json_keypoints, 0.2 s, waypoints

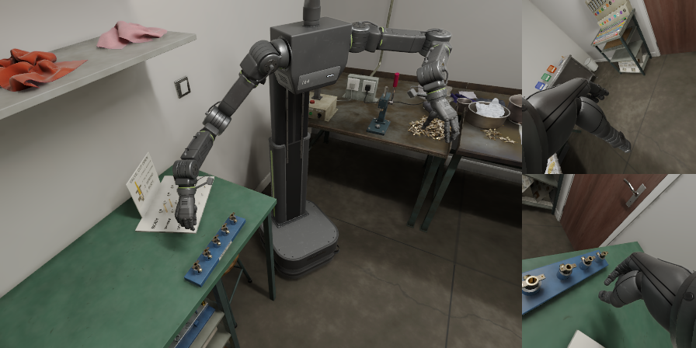R 328 -643 115, 0 0 -100, 87 -49 0, 5, tips 12 27 104, 13 52 105, 6 37 62, -8 33 56, -18 33 50. L 523 220 316, 0 0 -100, -100 0 0, 81, tips 13 10 103, 18 -89 104, 3 -90 105, -11 -90 102, -24 -88 86. Base. Camera 1047 -675 880, -71 30 -64, 44 90 -6
{"right": {"points": [327.8, -642.7, 234.6, 317.3, -636.9, 114.6, 338.9, -648.9, 114.7], "thumb": [12.3, 26.9, 104.0], "index": [13.0, 51.6, 104.9], "middle": [5.5, 36.7, 62.1], "ring": [-8.0, 33.4, 55.8], "little": [-17.8, 32.8, 49.7]}, "left": {"points": [523.2, 220.5, 436.2, 472.6, 220.4, 316.3, 573.2, 220.4, 316.1], "thumb": [12.6, 10.3, 103.3], "index": [17.7, -89.0, 104.3], "middle": [3.3, -89.5, 105.3], "ring": [-10.5, -90.1, 102.1], "little": [-23.7, -87.9, 85.7]}, "base": [0.0, 0.0, 0.000]}

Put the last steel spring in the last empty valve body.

{"right": {"points": [251.1, -651.3, 226.8, 241.6, -644.0, 106.8, 260.9, -658.9, 106.9], "thumb": [12.5, 27.5, 104.1], "index": [12.5, 51.6, 104.8], "middle": [5.5, 36.7, 62.2], "little": [-17.6, 32.9, 49.8]}, "left": {"points": [523.5, 220.4, 436.0, 473.0, 220.2, 316.1, 573.6, 220.2, 315.9]}, "base": [0.0, 0.1, 0.000]}
